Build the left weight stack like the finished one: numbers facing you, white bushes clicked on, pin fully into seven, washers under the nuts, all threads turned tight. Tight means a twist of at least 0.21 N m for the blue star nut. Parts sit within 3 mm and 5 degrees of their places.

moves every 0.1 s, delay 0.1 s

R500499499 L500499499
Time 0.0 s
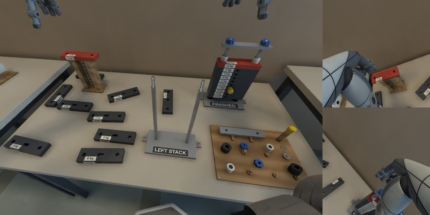C547 R550520349500600500481500598104t509490633i525612635m507613635r489613631e628509301 L421529364500600500519500402104t509510633i525388635m507387635r489387631e369520283 E489547

hold
Rr500489501
Rr499455493
Ri501500500r499438468
Rr500449443
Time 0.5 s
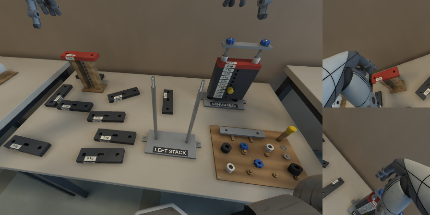C547 R550520349500600500481500598104t509490633i525612635m507613635r488579628e628509301 L421529364500600500519500402104t509510633i525388635m507387635r489387631e369520283 E489547

Rr500478451
Rr501496475
hold
Rr501500498
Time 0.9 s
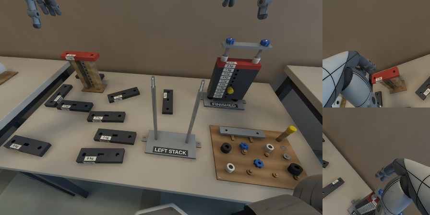C547 R550520349500600500481500598104t509490633i526612635m507613635r488543572e628509301 L421529364500600500519500402104t509510633i525388635m507387635r489387631e369520283 E489547

L496500495500501500500
L489500490500502500500
R499499498 L480500483500504500500
L472501476500506500500
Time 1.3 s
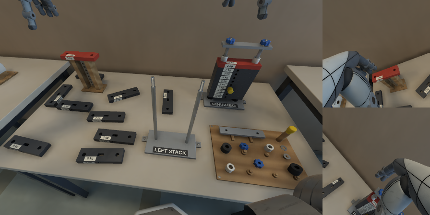C547 R550520349500600500481500598104t509490633i526612635m507613635r489543571e628509301 L418529361500600500517500401104t509510633i525388635m507387635r489387631e367520281 E489547

L465502470500508500500
L461502467500511500500
L459502466500513499500
L460502467500513499500
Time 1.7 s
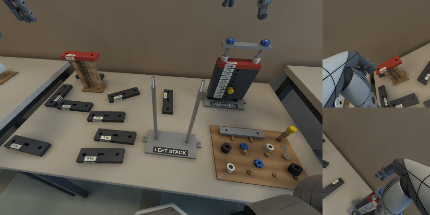C547 R549520349500600500481500598104t509490633i526612635m507613635r489543571e628509301 L403530350500600500503500400104t509510633i525388635m507387635r489387631e358523265 E489547

L460502467500513500500
L460502466500513500500
L462501468499511500500
L466501471499509500500
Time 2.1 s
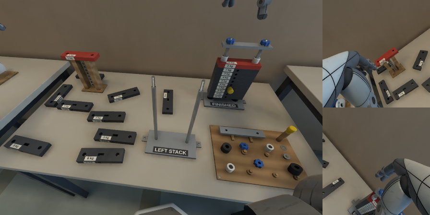C547 R549520349500600500481500598104t509490633i526612635m507613635r489543571e628509301 L387531336500600501485501401104t509510633i525388635m507387635r489387631e351524242 E489547

L472501477499507500500
L480501482500504500500
L489500489500502500500
L496499495
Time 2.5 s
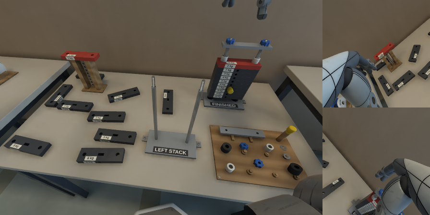C547 R549520349500600500481500598104t509490633i526612635m507613635r489543571e628509302 L376532327500600501476501403104t509510633i525388635m506387635r489387631e350521228 E489547

hold
hold
hold
hold
hold
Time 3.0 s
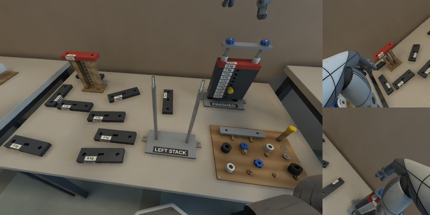C547 R549520349500600500481500598104t509490633i526612635m507613635r489543571e628509302 L375532327500600500476500403104t509510633i525388635m507387635r489387631e350521226 E489547

L501499498
hold
L501499498
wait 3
R501500498
R501501496499500501500
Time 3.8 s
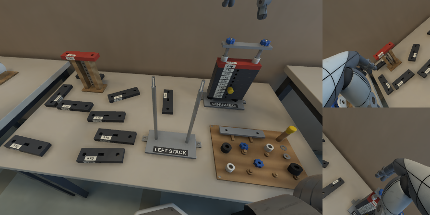C547 R549520349500600500481500598104t509490633i526612635m507613635r489543571e628509302 L376532327500600500476500403104t509510633i525388635m507387635r489387631e350521226 E489547

R501502494498501503500
R501504491497501504500
R502506488496502505500e505507497
R502507485495502505500e507509497
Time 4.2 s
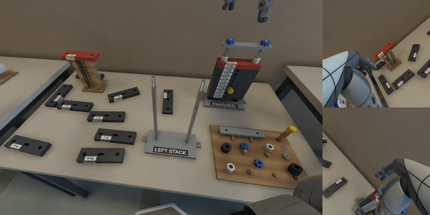C547 R549521346496600497482503598104t509490633i526612635m507613635r489543571e629510300 L376532327500600500476500403104t509510633i525388635m507387635r489387631e350521226 E489547

R502508483494502507500e508510495
R502509480493503508500e510511492 L501499499
R503509476491504508500e510510490
R502509473490505508500e511509488 Le501498501
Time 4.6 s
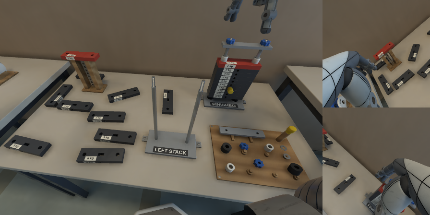C547 R550525337484598486486511598104t509490633i526612635m507613635r489543571e634515296 L376532327500600500476500403104t509510633i525388635m507387635r489387631e350521226 E489547

R501509471489506510500e512510486
R498507469487508513500e512510485
R492503469485511517500e511508484
R483496473483515522500e509507486
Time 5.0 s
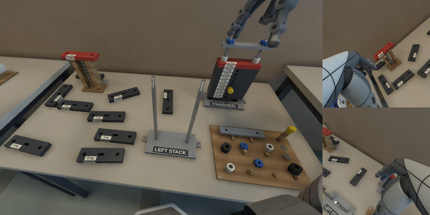C547 R548528326468591475493524597104t509490633i526612635m507613635r489543571e638518291 L376532327500600500476500403104t509510633i525388635m507387635r489387631e350520226 E489547

R477488480481519526500e507506489
R474480487479521528500e505505492
R473474492477523530500e505504492
R475468496474524532500e504504493
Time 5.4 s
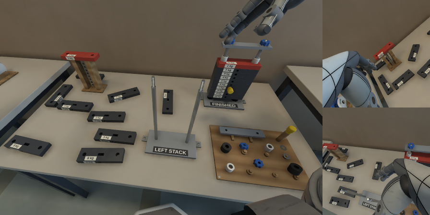C547 R537521318431564467505550587104t509490633i526612635m507613635r489543571e641520286 L376532327500600500476500403104t509510633i525388635m506387635r489387631e351520226 E489547

R478464500471525533500e505504492
R481461503467525534500e504503492
R485459506464525534500e504503492
R490458510460525534500e504502492
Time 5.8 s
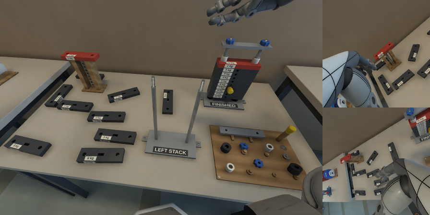C547 R526505319403513481500583556104t509490633i526612635m507613635r489543571e643521282 L376532327500600500476500403104t509510633i525388635m507387635r489387631e350520226 E489547

R496458514456524535500e503502492
R501459517453522536500e503501491
R506462521451520536500e503501491
R510465525448519537500e502500493
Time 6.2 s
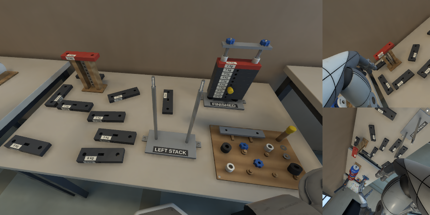C547 R526484329412462529459591494104t509490633i526612635m507613635r489543571e645521277 L376532327500600500476500403104t509510633i525388635m507387635r489387631e350520226 E489547

R514470528446517538500e502500493
R518475529445515539500e502499492
R521480530445513540500e502500493
R523483532444511543500
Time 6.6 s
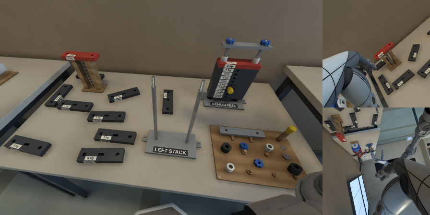C547 R534474343446467577417533455104t509490633i526612635m506613635r489543571e645520273 L376532327500600500476500403104t509510633i525388635m506387635r489387631e350520226 E489547

R527487537441509548500
R530492542442507551500
R528500544450503545500
R520510544459499536500
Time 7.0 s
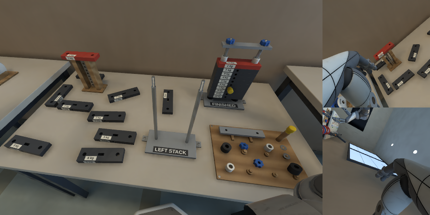C547 R545473360462509592422443473104t509490633i526612635m506613635r489543571e646521274 L376532327500600500476500403104t509510633i525388635m507387635r489387631e351520226 E489547

R510518542464497529500e497520529
R500527538465496523500e494518531
R489536534464495519500e492515531
R480541528464494515500e489511532
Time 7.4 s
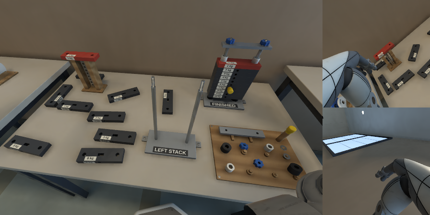C547 R546483374450535579446416503104t509490633i526612635m506613635r489543571e644526282 L376532327500600500476500403104t509510633i525388635m507387635r489387631e350520226 E489547

R473544522465492512500e488509531
R470547515466492508500e487506529
R474547510468495502500e486499525
R485546506470498493500e488492518
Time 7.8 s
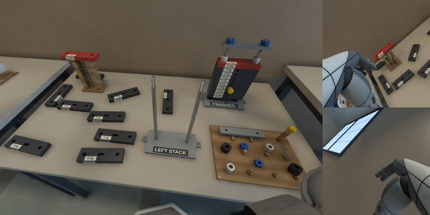C547 R535503382436559549457420541104t509490633i526612635m506613635r489543571e640530293 L376532327500600500476500403104t509510633i525388635m507387635r489387631e351520225 E489547

R501543502474500485500e491487510
R516537495479499479500e494483502
R526531486482497477500e496483498
R529524477484494477500e498484495
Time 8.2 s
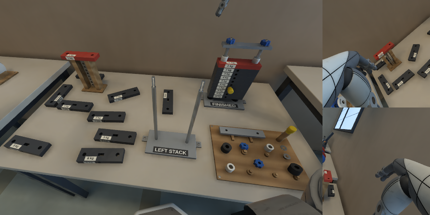C547 R537521381451584523442449564104t509490633i526612635m506613635r489543571e637525297 L376532327500600500476500403104t509510633i525388635m507387635r489387631e351520225 E489547

R528518470485491479500e498485495
R526512466486488482500e498486495
R524507463486485485500e498488496
R523503462487483487500e498490497
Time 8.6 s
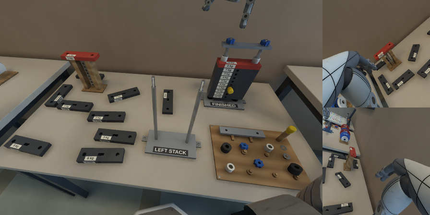C547 R550529367475597498423481561104t509490633i526612635m506613635r489543571e637519294 L376532327500600500476500403104t509510633i525388635m506387635r489387631e351520225 E489547

R521499462489483490500e498491497
R519496463490483492500e498491497
R518494465491483494500e498493498
R517492469492484495500e498494499
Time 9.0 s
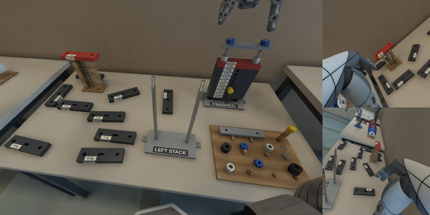C547 R560529349493597478408502539104t509490633i526612635m506613635r489543571e637514290 L376532327500600500476500403104t509510633i525388635m507387635r489387631e351520226 E489547

R515492473494486496500e499495498
R513492477495487497500e499496499
R510493480495489498500e499497500
R508494484496491499500
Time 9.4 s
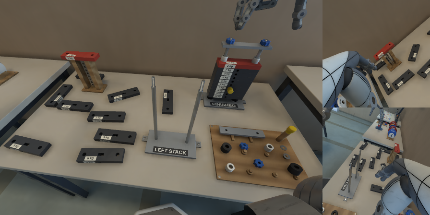C547 R565526340501596471403507522104t509490633i526612635m506613635r489543571e637512288 L376532327500600500476500403104t509510633i525388635m507387635r489387631e350520226 E489547

R506496489497494500500
R504497493498496500500
R502498496
hold
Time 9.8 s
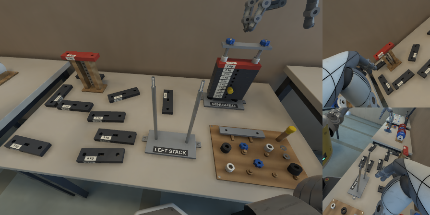C547 R567525335504595468401509514104t509490633i526612635m506613635r489543571e637512288 L376532327500600500476500403104t509510633i525388635m507387635r489387631e350520225 E489547

hold
hold
hold
R501499499
R501499498
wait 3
R499508496500499500500t501505501i500496501m500496500
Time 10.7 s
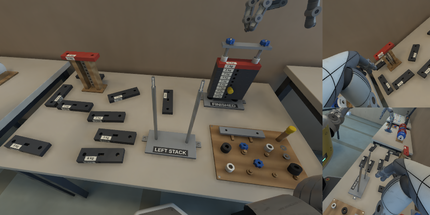C547 R568525335504595468401509514104t509490633i526612635m506613635r489543571e637512288 L376532327500600500476500403104t509510633i525388635m507387635r489387631e351520225 E489547

R498518493500497500500t501509501i500493501m500493500
R496530489499496501500t502511500i500490500m500491500
R495538487498494502500t502510500i500490499m500490500
R494545485497492502500t502509500i500491499m500490500
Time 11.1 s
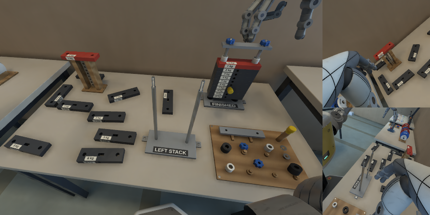C547 R566534332505594467401508509086t510501634i526602636m506604635r489543571e640514285 L376532327500600500476500403104t509510633i525388635m506387635r489387631e351520225 E489547

R494549484496491502500t502509500i500491500m500489500
R493551484496490502500t502510500i500490500m500489500
R493551484496489502500t502511500i500490500m500489500
R493551484496488502500t501509500i500495500m500494500e498507510
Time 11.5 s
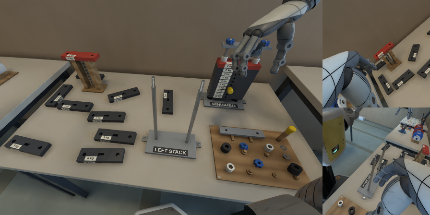C547 R564552327507593463400506497064t512511634i526591635m506592635r489543571e641517284 L376532327500600500476500403104t509510633i525388635m507387635r489387631e350520226 E489547

R493551484495488502500t500503500i500495500m500495500e497508513
R493550485496488501500t500502500i500496500m500496500
R494551486496489501500t500511498i499493499m500493498r500500499
R494551487496489501500t500499500i500499500m500499500r500501500
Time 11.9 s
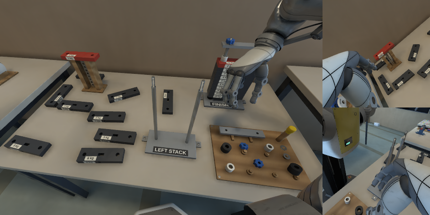C547 R561574320512590458402503479049t513519634i526583635m506583635r489543571e640521289 L376532327500600500476500403104t509510633i525388635m507387635r489387631e351520226 E489547

R495551487496490501500t500504500i500498500m500498500
R496548489497492500500t499496501i500502501m500502501r500500501
R496543491498493500500e493517519
R497533494499495500500i500501500e494514515
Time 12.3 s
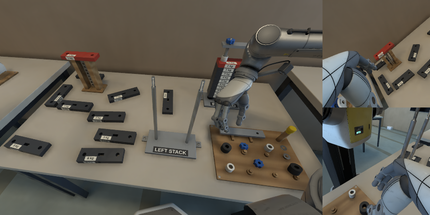C547 R559595315517587454406501465042t514523634i525581635m506581635r489544571e638529298 L376532327500600500476500403104t509510633i525388635m507387635r489387631e351520225 E489547

R499523497e495510510
R500511498500499500500
R500503499
hold
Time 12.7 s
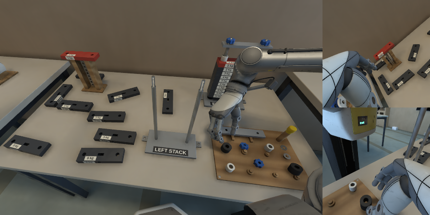C547 R558605313520586454408500461045t514520634i525582635m506582635r489543572e636533302 L376532327500600500476500403104t509510633i525388635m507387635r489387631e351520225 E489547

hold
R503504495t500503500i500497500m500497500
R505509490t500505500i500498500m500498500r500500499
R506516488t500502500i500499500
R505520489500501500500t500502500i500499500m500499500
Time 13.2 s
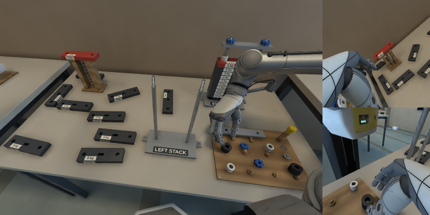C547 R559607312520587454408500461041t514523634i525580635m506580635r489543571e637533301 L376532327500600500476500403104t509510633i525388635m507387635r489387631e351520225 E489547

R503519493t500499500
R502515497r500500501
R500508499
hold
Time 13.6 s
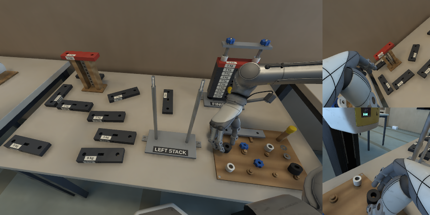C547 R560615309519586454408500461040t514523634i525579635m506579635r489543571e637537301 L376532327500600500476500403104t509510633i525388635m507387635r489387631e351520226 E489547

hold
R501499499
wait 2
Rt501504500i500497500m501497500
Rt501505500i500496500m501495500
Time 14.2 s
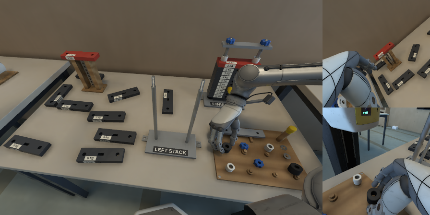C547 R560616309519587454408500461040t514523634i525579635m506579635r489543572e637536301 L376532327500600500476500403104t509510633i525388635m507387635r489387631e351520226 E489547

Rt501505500i500496500m500495500
Rt501505500i500496500m500495500
Rt501504500i500496500m500495500
Rt500499500i500495500m500495500
